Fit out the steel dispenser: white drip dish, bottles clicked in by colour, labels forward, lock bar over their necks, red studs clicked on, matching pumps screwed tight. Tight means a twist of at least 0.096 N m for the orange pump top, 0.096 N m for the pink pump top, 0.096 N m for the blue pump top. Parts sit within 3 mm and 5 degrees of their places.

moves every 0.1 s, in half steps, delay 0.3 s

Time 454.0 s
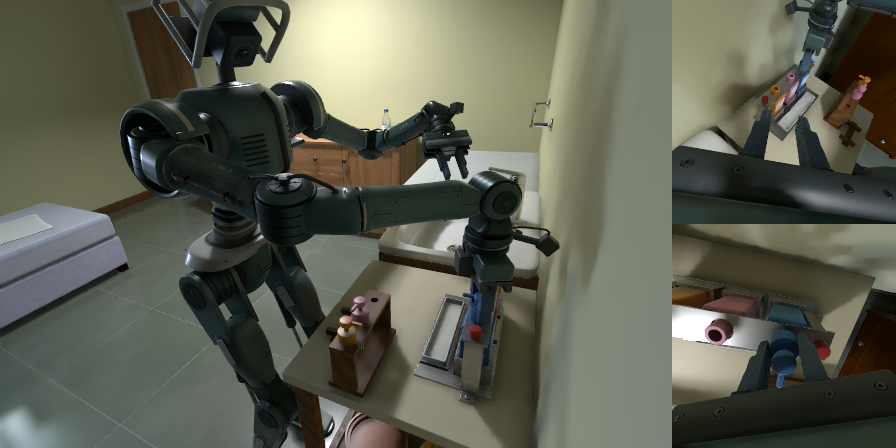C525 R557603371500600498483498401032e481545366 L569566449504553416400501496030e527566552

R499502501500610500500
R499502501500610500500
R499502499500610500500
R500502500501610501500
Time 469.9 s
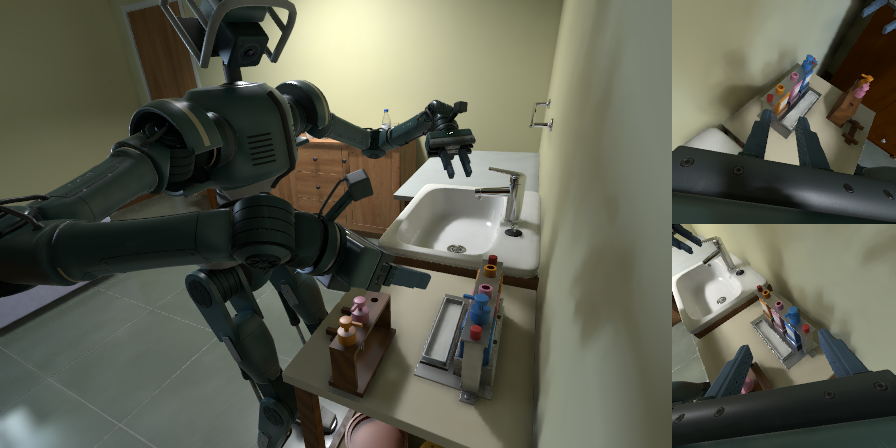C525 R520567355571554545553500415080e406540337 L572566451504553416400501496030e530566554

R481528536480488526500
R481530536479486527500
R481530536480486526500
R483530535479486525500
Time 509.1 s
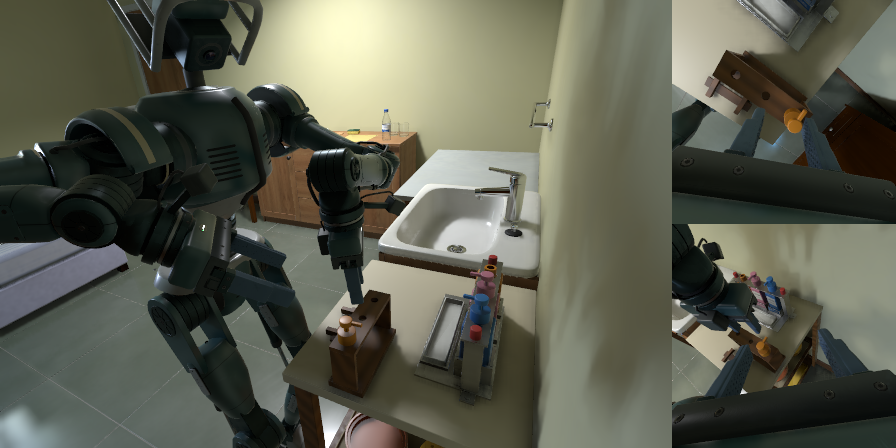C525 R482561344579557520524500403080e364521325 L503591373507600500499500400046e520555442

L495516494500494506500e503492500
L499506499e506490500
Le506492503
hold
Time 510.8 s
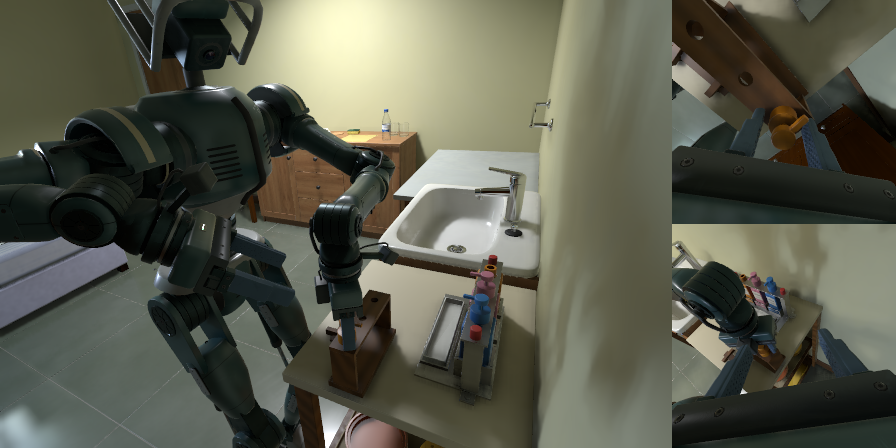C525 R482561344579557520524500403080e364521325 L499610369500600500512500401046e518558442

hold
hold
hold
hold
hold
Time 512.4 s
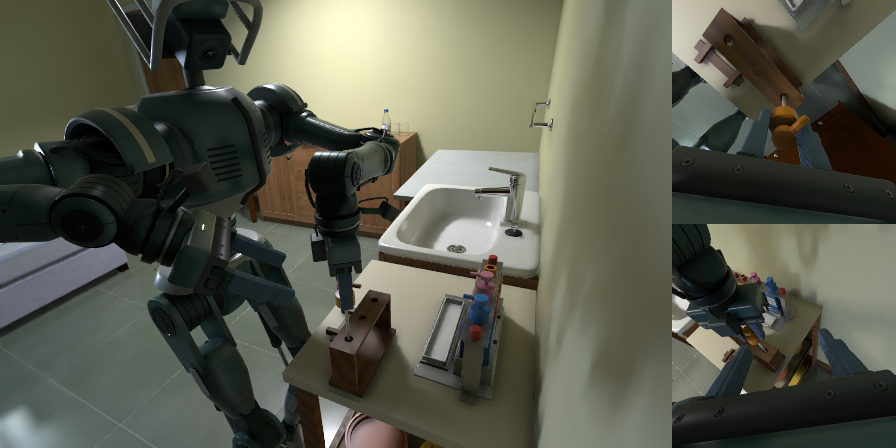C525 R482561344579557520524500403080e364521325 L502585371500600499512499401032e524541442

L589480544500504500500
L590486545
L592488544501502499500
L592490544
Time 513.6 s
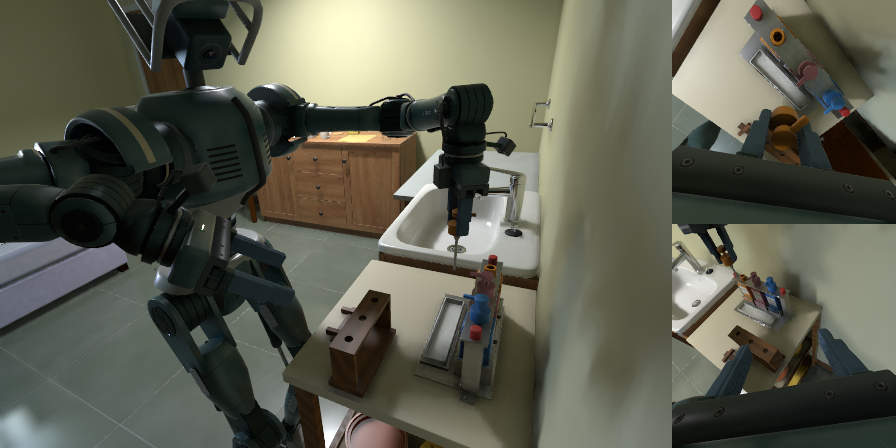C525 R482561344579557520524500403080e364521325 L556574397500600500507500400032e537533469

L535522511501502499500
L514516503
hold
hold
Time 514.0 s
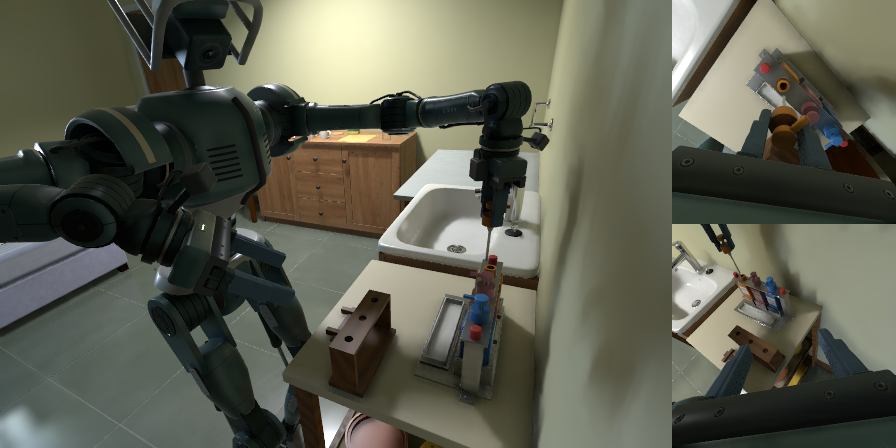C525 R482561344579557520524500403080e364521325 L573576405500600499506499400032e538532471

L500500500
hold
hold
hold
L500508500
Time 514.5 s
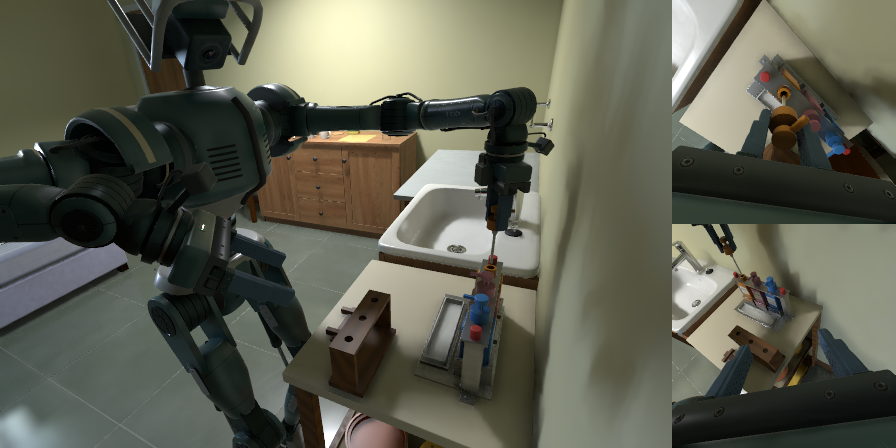C525 R482561344579557520524500403080e364521325 L575578406500600500505500400032e538533470

L500518500499498499500
L500534500
L500550500499500501500
L500560500
L499560501500500500500
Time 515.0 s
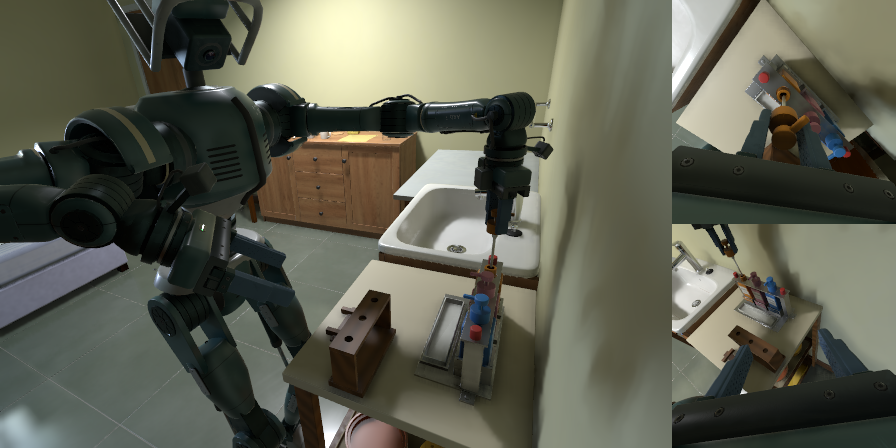C525 R482561344579557520524500403080e364521325 L575580405501600499506499400032e538534470

L499558501
L500556500
L500542500
L500526500
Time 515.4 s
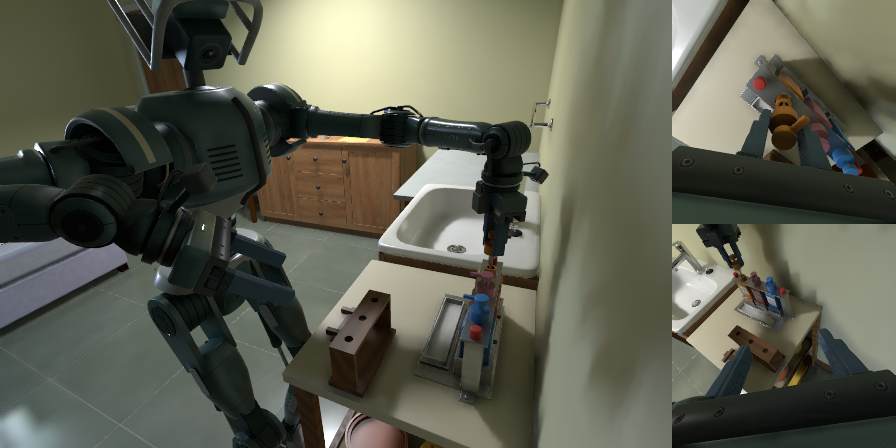C525 R482561344579557520524500403080e364521325 L575593406500600499506499400032e537539471

L500516500
L500516500
hold
hold
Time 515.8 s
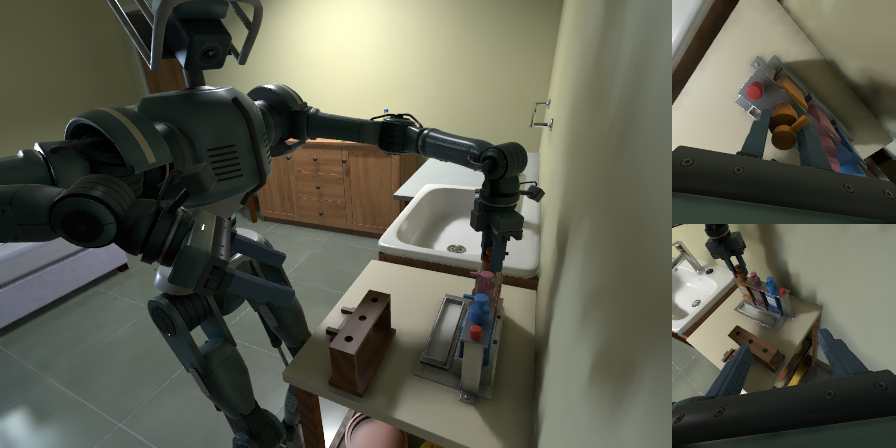C525 R482561344579557520524500403080e364521325 L575601406500600499506499400032e537544471

L499508499500546500500
L499508499500592500500
L500508500500608500500
L500508500500610500500
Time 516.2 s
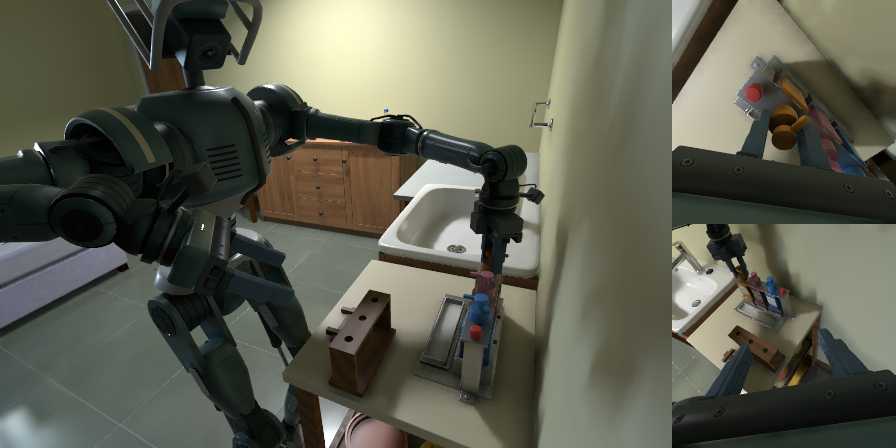C525 R482561344579557520524500403080e364521325 L575602406501600499502499400032e537544470

L500508500500612500500
L500508500500612500500
L500508500500610500500
L500508500500610500500
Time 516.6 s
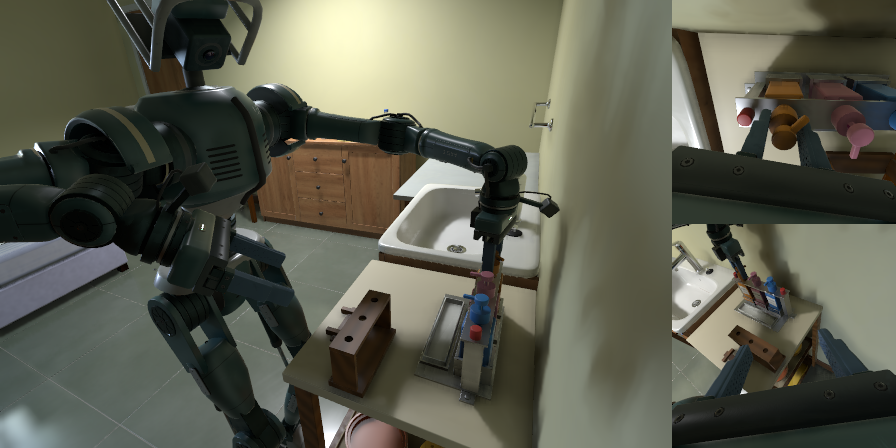C525 R482561344579557520524500403080e364521325 L575602406500600499422500437032e537543470

L500508500499612499500
L500508500499612499500
L500508500500612500500
L500508500501612499500
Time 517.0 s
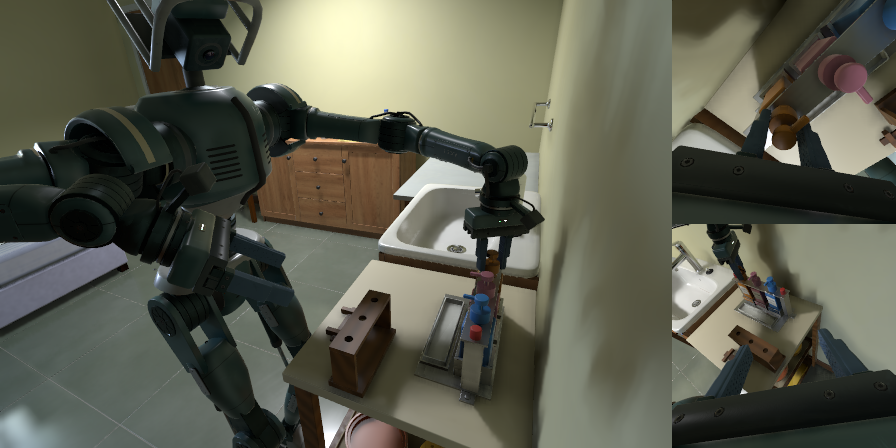C525 R482561344579557520524500403080e364521325 L575602406500600499400500504032e537543470

L500508500499610499500
L500508500499610499500
L500508500500612500500
L500508500500612500500
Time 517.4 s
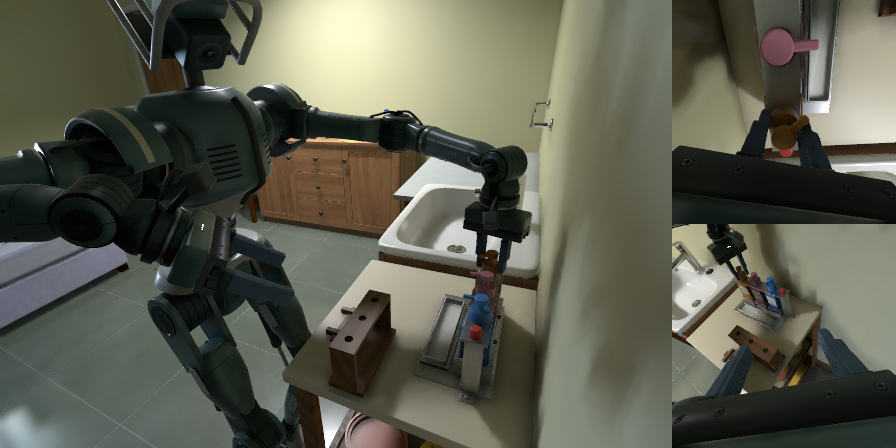C525 R482561344579557520524500403080e364521325 L575602406500600499436501576032e537542470

L500508500499610499500
L500508500499608499500
L500508500500588500500
L500508500500560500514
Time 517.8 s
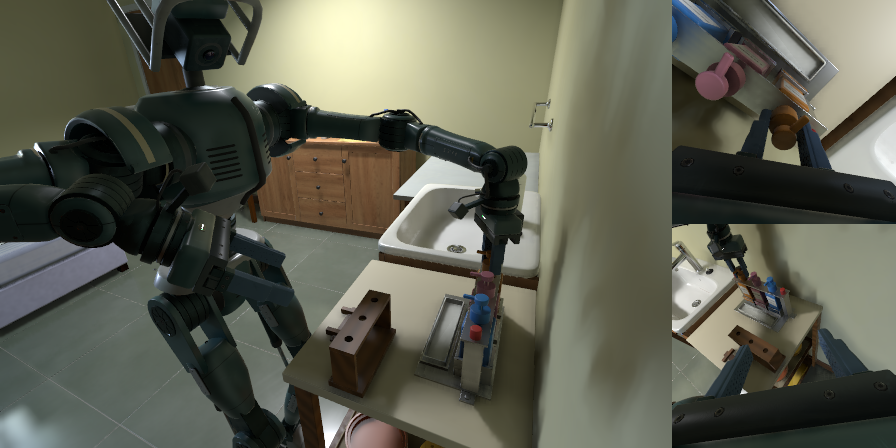C525 R482561344579557520524500403080e364521325 L575602406500600499522501597032e537541470

L500508500500532500500
hold
hold
L497496500
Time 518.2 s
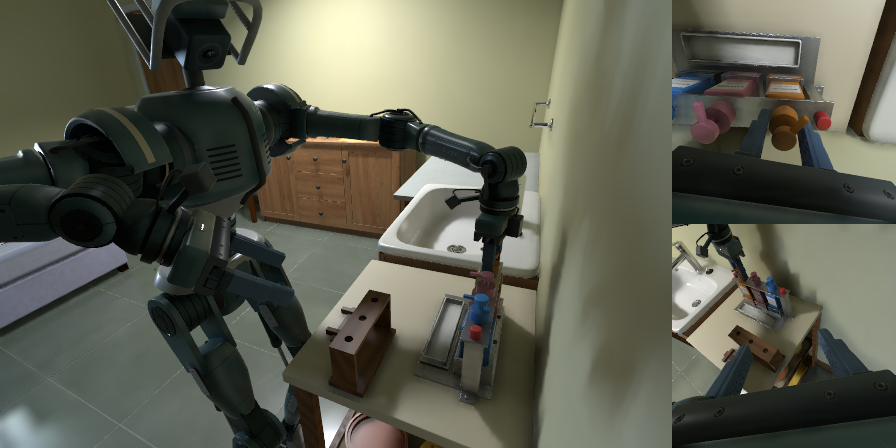C525 R482561344579557520524500403080e364521325 L575603406500600499563500577039e537541470

L500488500
L500480500500500500524
L500484500
hold
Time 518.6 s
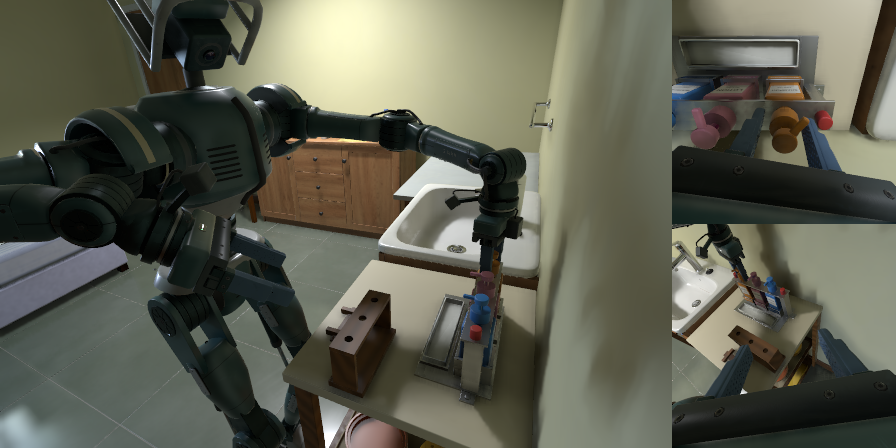C525 R482561344579557520524500403080e364521325 L575603406500600499565500576046e537541470

hold
hold
hold
L500500500500492500500
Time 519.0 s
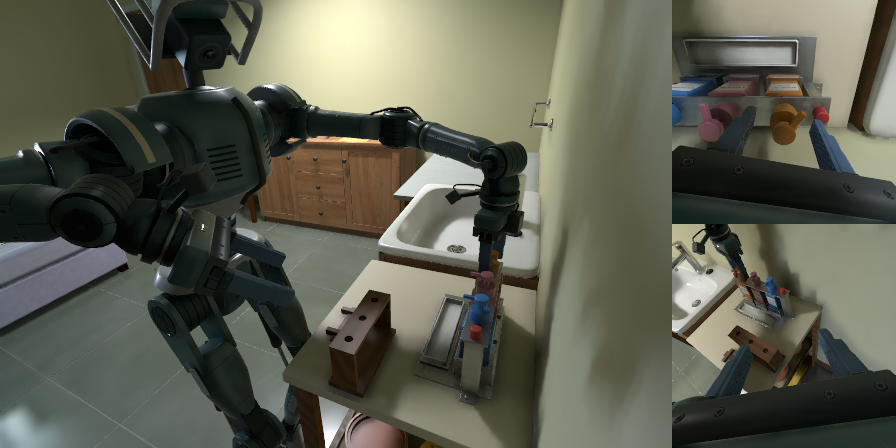C525 R482561344579557520524500403080e364521325 L575600406500600499565500576070e537540471

L500500500500454500500
L500500500500414500500
L500500500500396500500
L500500500500390500500
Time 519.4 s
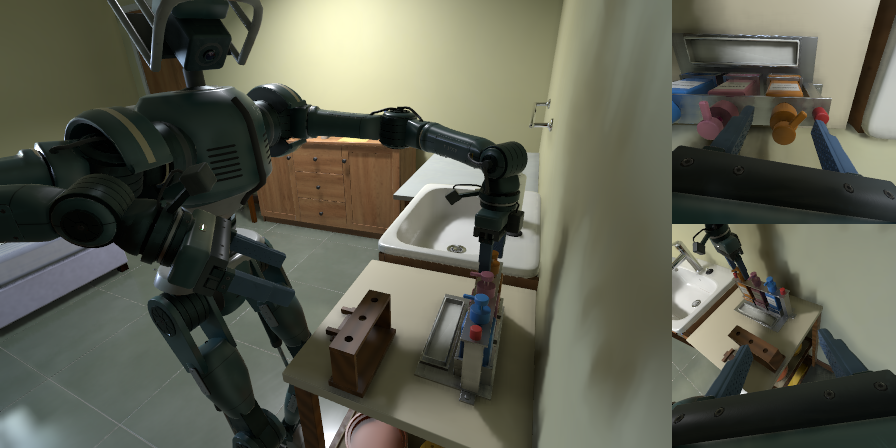C525 R482561344579557520524500403080e364521325 L575600406501600499553500585070e537540471

L500500500500390500500
L500500500499390501500
L500500500499390501500
L500500500500390500500
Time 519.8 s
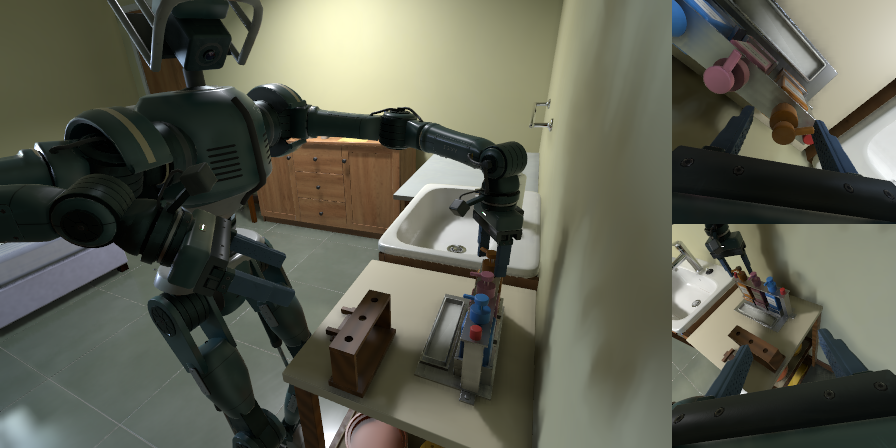C525 R482561344579557520524500403080e364521325 L575600406501600499486501599070e537540471

L500500500500390500500
L499500499500390500500
L500500500500390500500
L500500500500390500500
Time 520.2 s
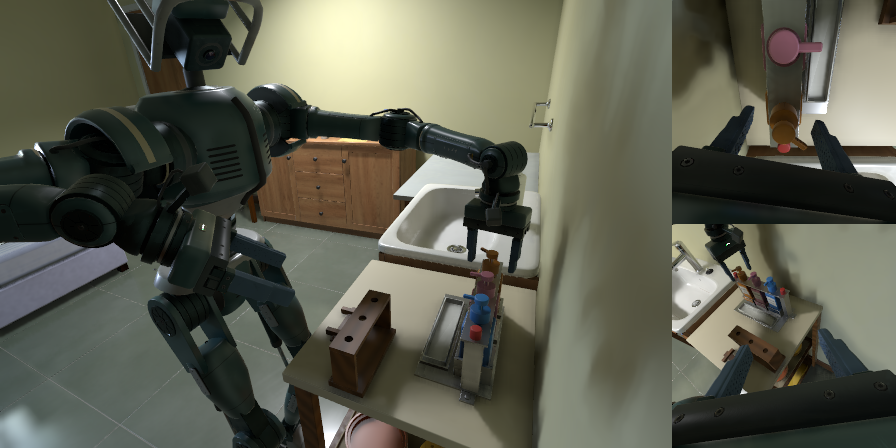C525 R482561344579557520524500403080e364521325 L575600406501600499412501548070e537541471

L500500500499390501500
L500502500499390501500
L501502501501390501500
L500500500501390501500
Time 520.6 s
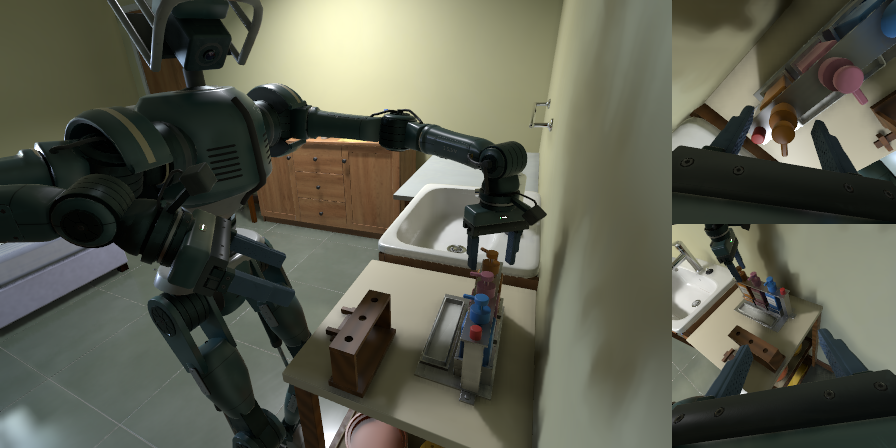C525 R482561344579557520524500403080e364521325 L575600406501600499403501478070e537541471

L499498499500390500500
L500500500500390500500
L501500501500390500500
L500500500500390500500
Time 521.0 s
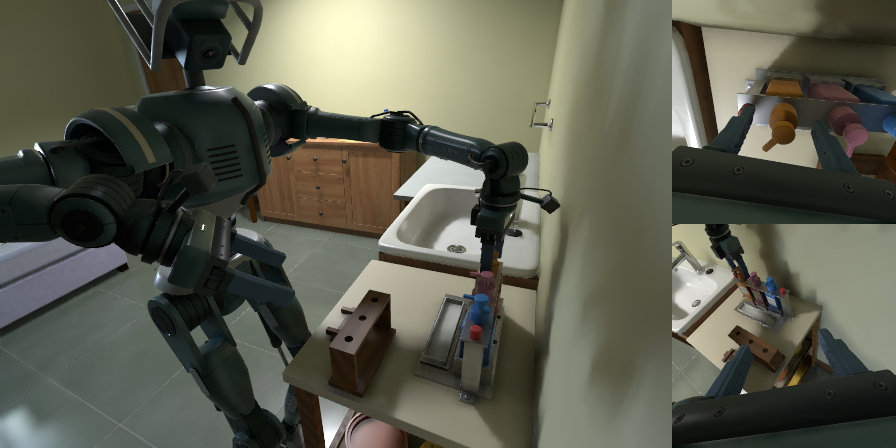C525 R482561344579557520524500403080e364521325 L575600405500600499450499413070e537542470

L500500500500390500500e497512503
L500500500500390500500
L500502500501390501500
L500500500501390501500
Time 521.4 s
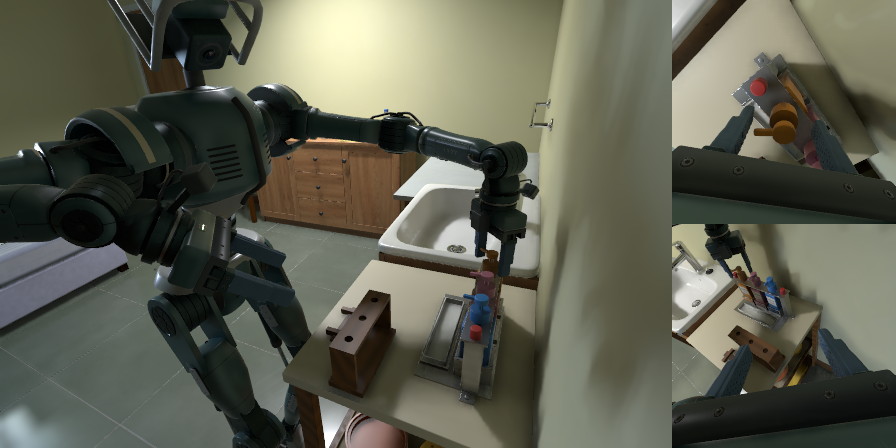C525 R482561344579557520524500403080e364521325 L575600406501600499540499408070e537544471

L500500500500390500500
L500500500500398500470
L500508500500436500500
L500514500
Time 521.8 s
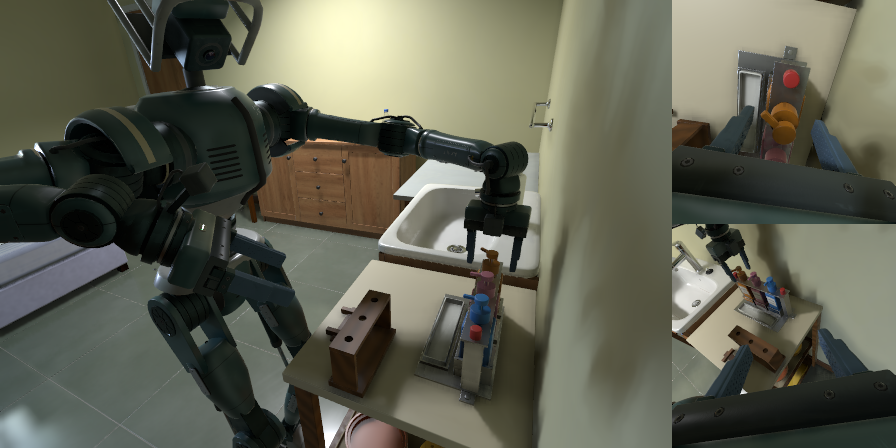C525 R482561344579557520524500403080e364521325 L575600406500600500591500458070e536545470

L500512500500496500500
hold
hold
L500498500500502500487
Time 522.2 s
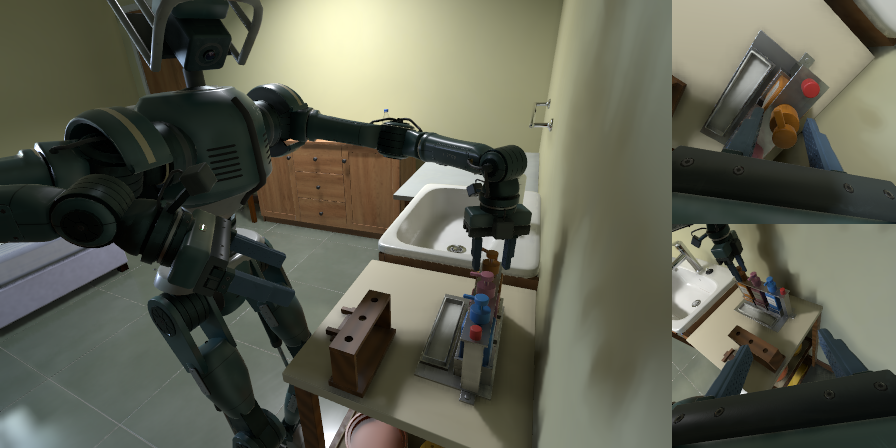C525 R482561344579557520524500403080e364521325 L575602406500600499600500495044e536546470

hold
L500500500
hold
hold
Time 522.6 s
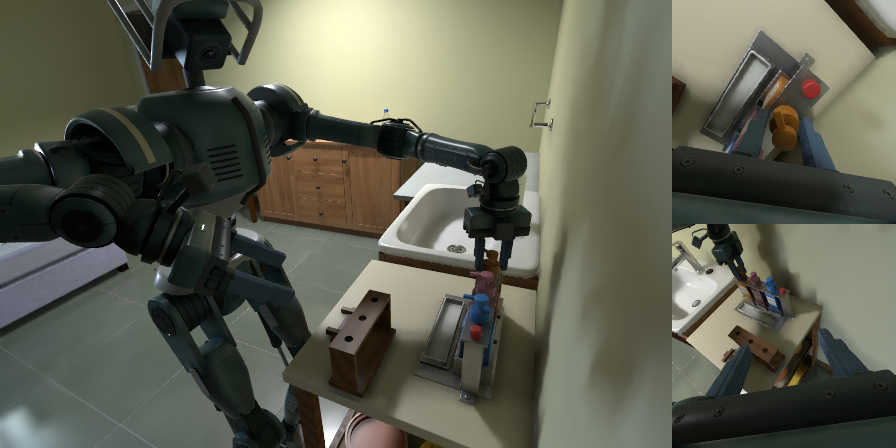C525 R482561344579557520524500403080e364521325 L575602406500600499600500495033e536546470

L500500500500500500494
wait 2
L500500500500546500500
L500500500500592500500
L500500500500608500500
L500502500500608500500
L500502500500610500500
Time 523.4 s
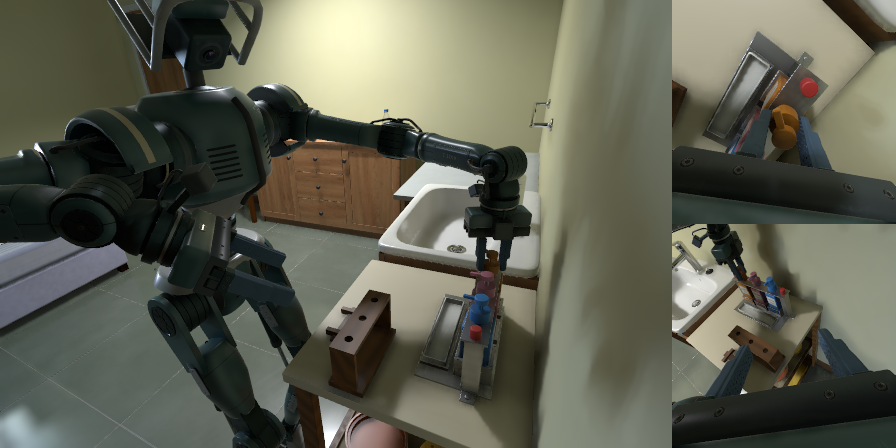C525 R482561344579557520524500403080e364521325 L575602406500600499598500482032e536546470

L500502500500610500500
L500502500500610500500
L500502500499610499500
L500502500499610499500
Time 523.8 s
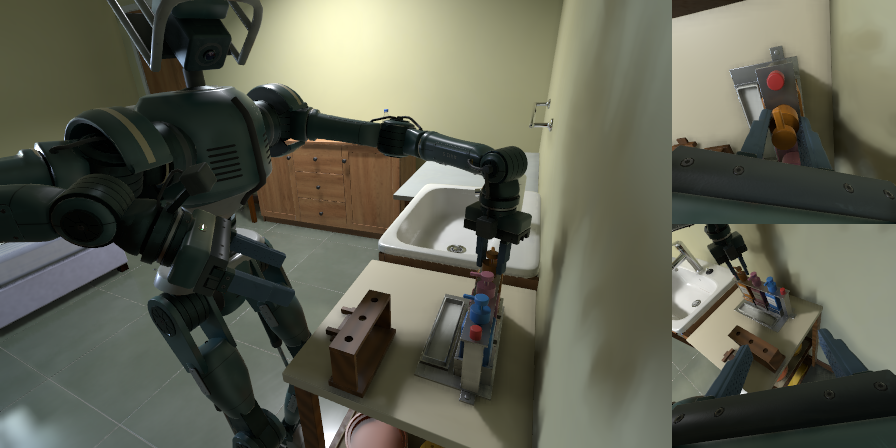C525 R482561344579557520524500403080e364521325 L575603406500600500554500416032e536545470

L500502500500612500500
L500502500500610500500
L500502500500610500500
L500502500500610500500
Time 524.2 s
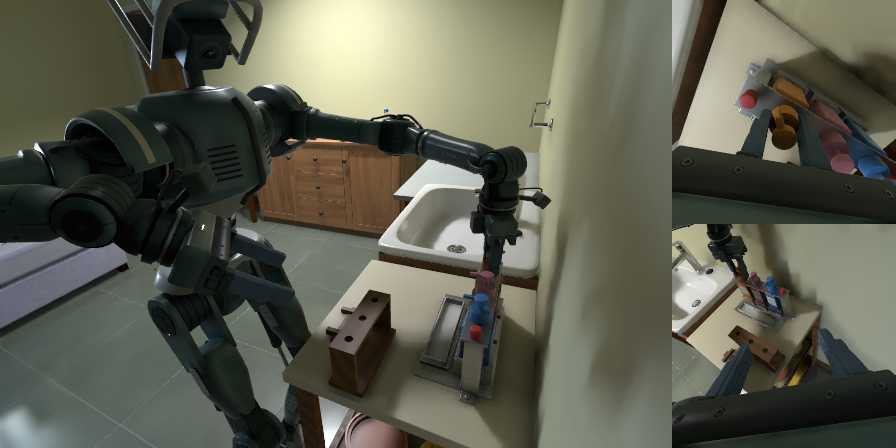C525 R482561344579557520524500403080e364521325 L575603406500600500465500406032e537544470

L499502499500610500500
L499502499500610500500
L499502499500610500500
L499502499500612500500
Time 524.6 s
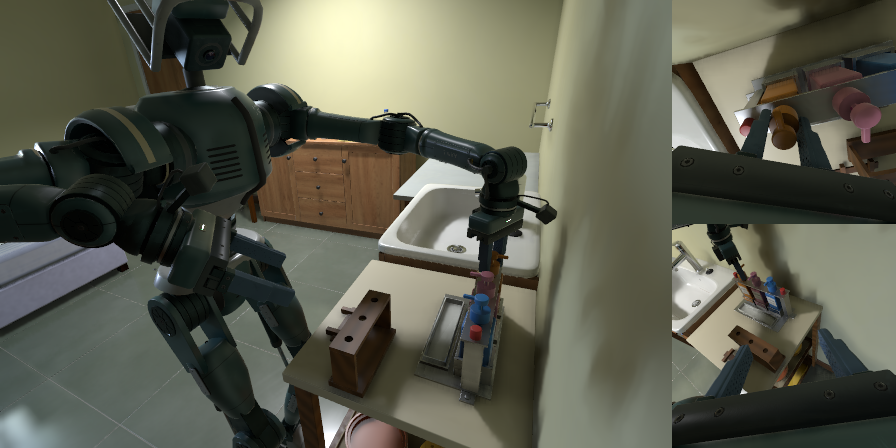C525 R482561344579557520524500403080e364521325 L575603406500600500412500453032e537543470

L499502499500610500500
L500502500500610500500
L500502500500606500500
L500502500500584500500
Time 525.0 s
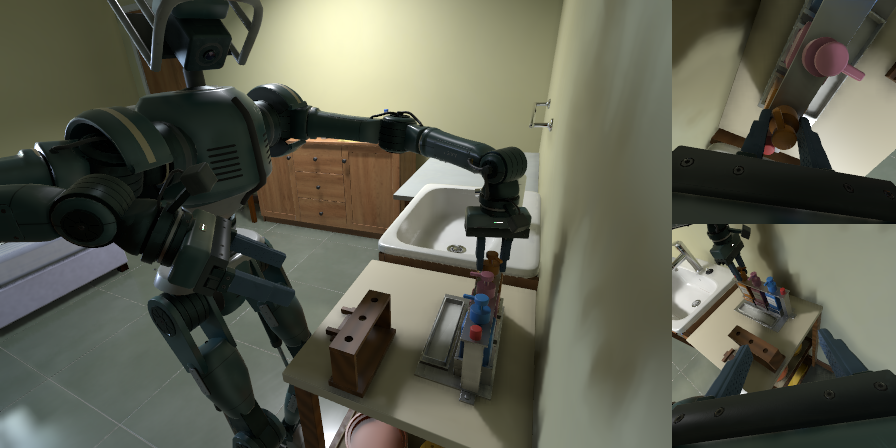C525 R482561344579557520524500403080e364521325 L575603406500600500406501534032e537542470

L500502500500560500538
L500502500500532500500
L500500500
hold
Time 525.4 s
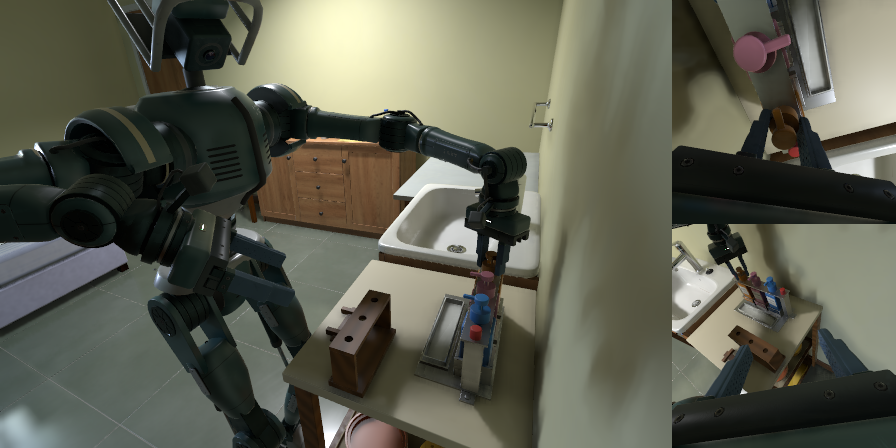C525 R482561344579557520524500403080e364521325 L575603406501600500454501589032e537542470

hold
hold
L500498500
L500490500
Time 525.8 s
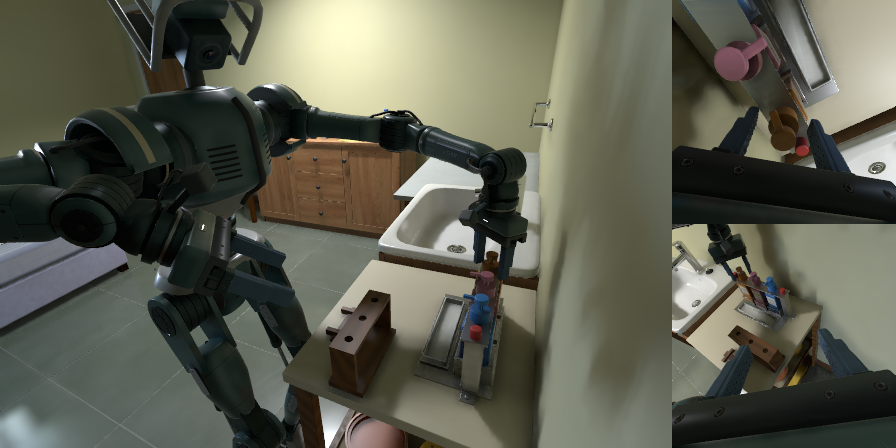C525 R482561344579557520524500403080e364521325 L575603406501600500467501594069e537542470

L500482500500494500500
L500486500500456500500
L500494500500414500500
L500500500500394500500
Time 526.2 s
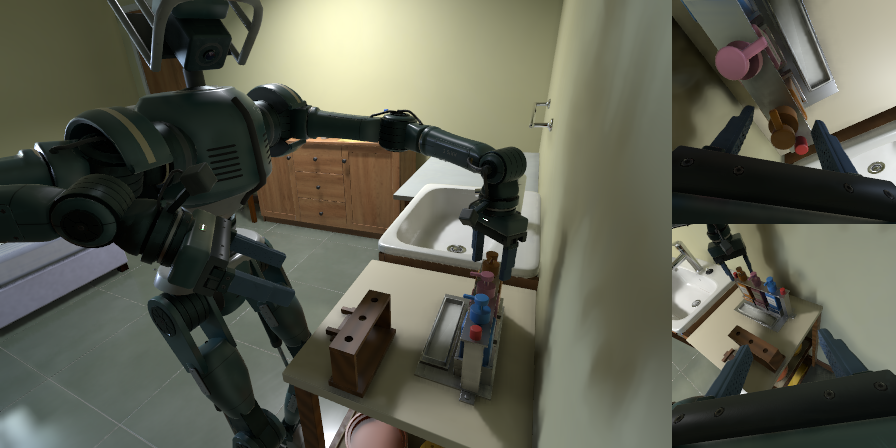C525 R482561344579557520524500403080e364521325 L575602406501600500467501594070e537541470

L500502500499390501500
L500500500499390501500
L500500500500392500500
L500500500500392500500
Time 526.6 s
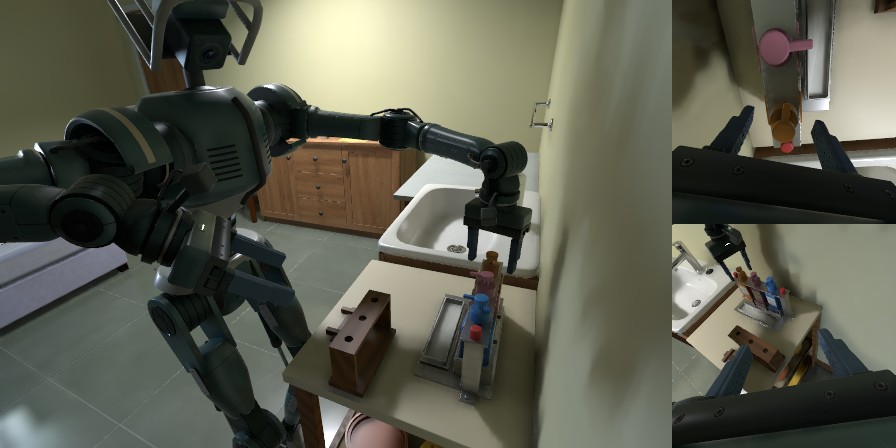C525 R482561344579557520524500403080e364521325 L575600406501600500423501564070e537541471

L499500499500390500500
L500500500500390500500
L500500500500392500500
L500500500500392500500
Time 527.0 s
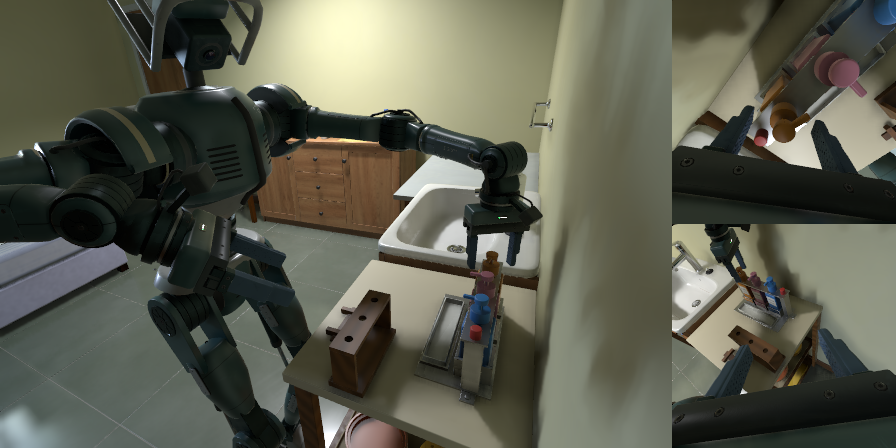C525 R482561344579557520524500403080e364521325 L575600406500600499403500477070e537541471

L500500500500390500500
L500500500499390501500
L500500500499390501500
L500500500501390501500
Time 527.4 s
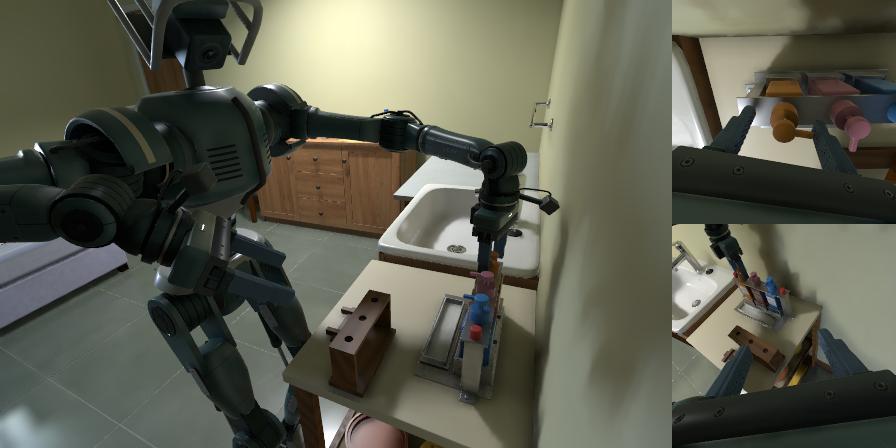C525 R482561344579557520524500403080e364521325 L575600406501600499450500413070e537542471

L500500500501392501500
L500500500500392500500
L500502500500398500470
L500510500500436500500
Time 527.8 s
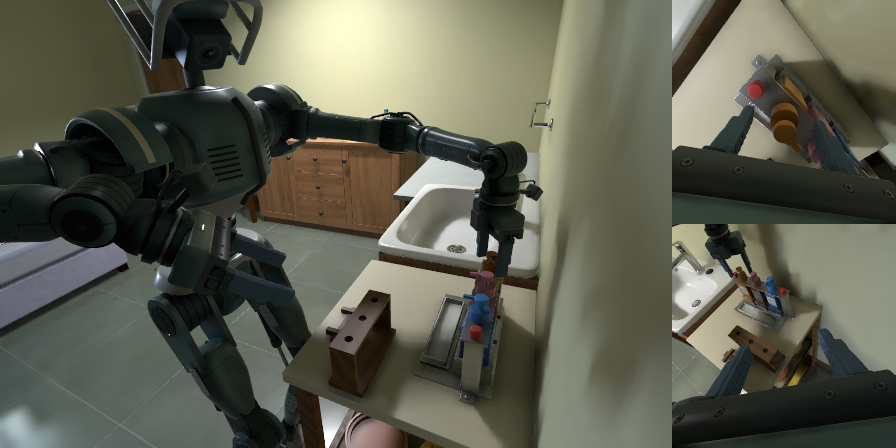C525 R482561344579557520524500403080e364521325 L575600406500600499520499402070e537543471

L500518500500476500500
L500514500
hold
hold
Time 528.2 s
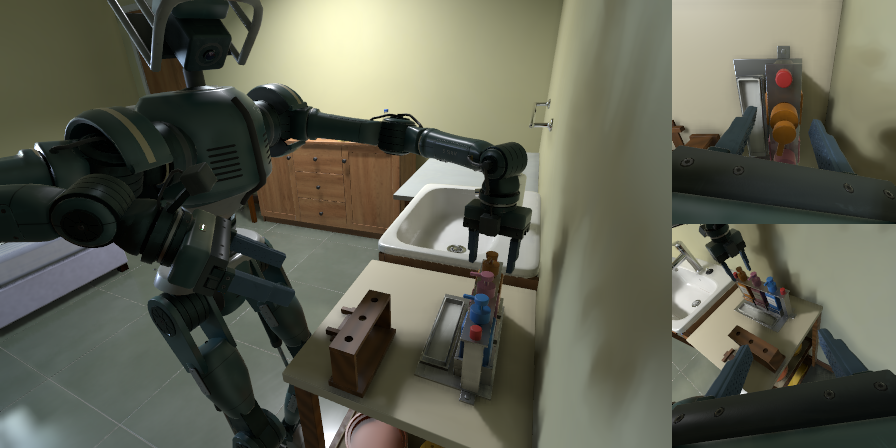C525 R482561344579557520524500403080e364521325 L575601406500600499577499436060e537544471

L500500500500502500487
hold
L500500500500500500500
hold
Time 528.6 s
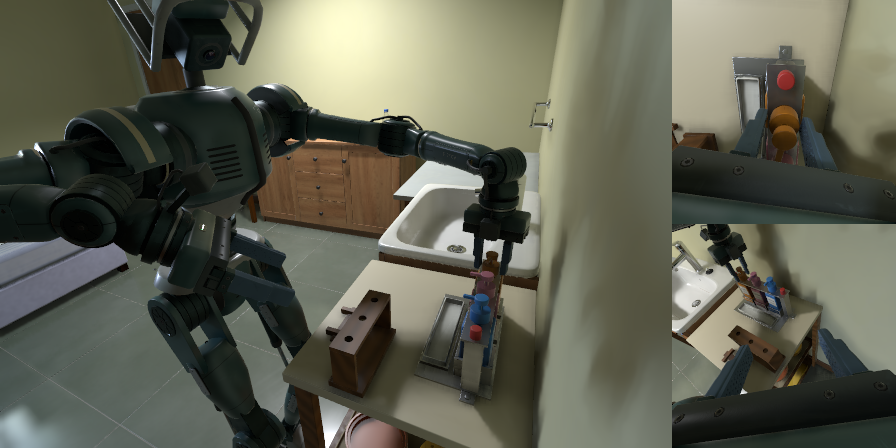C525 R482561344579557520524500403080e364521325 L575603406501600499578499438040e536545470

hold
L500500500500500500494
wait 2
L500500500500544500500
L500500500500590500500
L500500500500606500500
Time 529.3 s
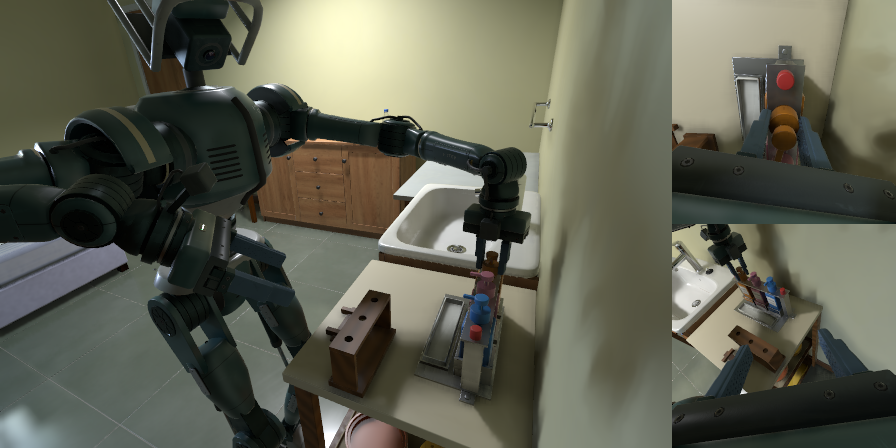C525 R482561344579557520524500403080e364521325 L575603406501600499578499437032e536545470

L500500500500608500500
L500500500500608500500
L500500500500608500500
L500500500499608499500
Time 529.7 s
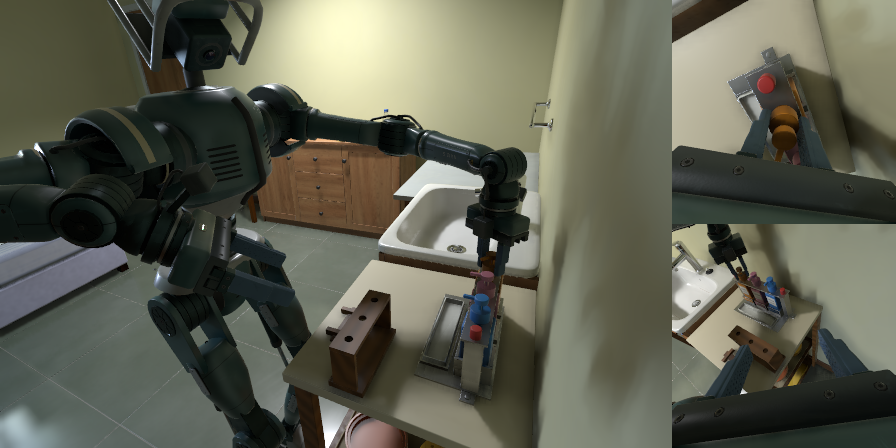C525 R482561344579557520524500403080e364521325 L575603406500600499526499404032e537544470

L500500500499608499500
L500500500500608500500
L500500500500608500500
L500500500499608499500
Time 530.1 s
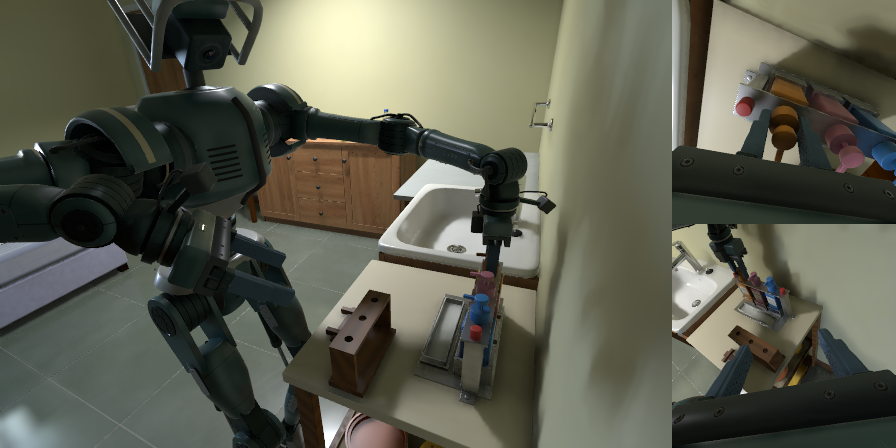C525 R482561344579557520524500403080e364521325 L575603406500600499457499410032e537543470

L500500500500608500500
L500500500500608500500
L500500500499608499500
L500500500499608499500
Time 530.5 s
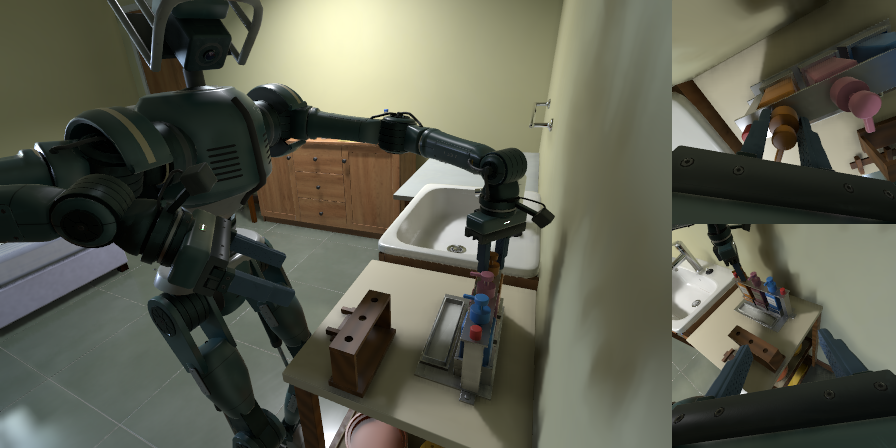C525 R482561344579557520524500403080e364521325 L575603406500600499402500479032e537542470

L500500500499608499500
L500500500500608497500
L500500500500604497500
L500500500499584499500
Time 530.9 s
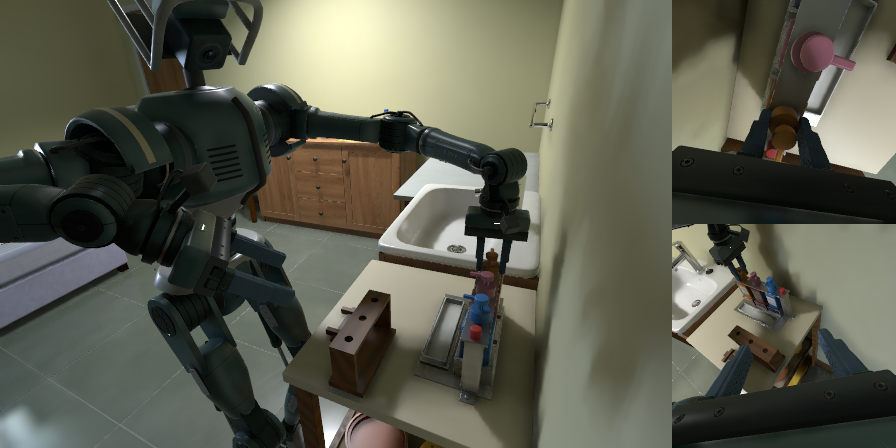C525 R482561344579557520524500403080e364521325 L575603406500600499417500556032e537542470

L500500500500560500538
L500500500500532500500
hold
hold
